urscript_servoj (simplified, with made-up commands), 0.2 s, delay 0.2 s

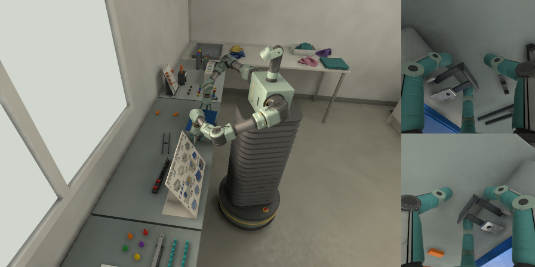R joints 92 75 -124 117 -123 68 135, 354 -405 48, 2 5 -100, 32 95 5, 53, tips 0 -35 146, 30 17 147, -30 17 147. L joints 68 8 -87 84 -142 102 116, 477 -38 49, -1 -5 -100, 32 95 -5, 54, tips 0 35 146, 30 -17 147, -31 -18 147. Torso joints 438. Base. Camera 634 1233 1143, -11 -77 -63, -99 13 2
right: servoj([1.5995, 1.3159, -2.1715, 2.0367, -2.1533, 1.1885, 2.3487])
right: rq_move(159)
right: set_thumb([0.000, -0.035, 0.146])
right: set_index([0.030, 0.017, 0.147])
right: set_middle([-0.030, 0.017, 0.147])
left: servoj([1.1929, 0.1416, -1.5195, 1.4676, -2.4745, 1.7819, 2.0180])
left: rq_move(158)
left: set_thumb([0.000, 0.035, 0.146])
left: set_index([0.030, -0.017, 0.147])
left: set_middle([-0.031, -0.018, 0.147])
set_torso([0.438])
set_base([0.000, 0.000, 0.0000])

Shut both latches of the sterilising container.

right: servoj([1.6006, 1.3152, -2.1709, 2.0369, -2.1527, 1.1899, 2.3485])
right: rq_move(205)
right: set_thumb([0.000, -0.024, 0.146])
right: set_index([0.019, 0.011, 0.146])
right: set_middle([-0.019, 0.011, 0.146])
left: rq_move(206)
left: set_thumb([0.000, 0.023, 0.147])
left: set_index([0.019, -0.011, 0.146])
left: set_middle([-0.019, -0.010, 0.147])
set_base([0.000, 0.000, 0.0001])
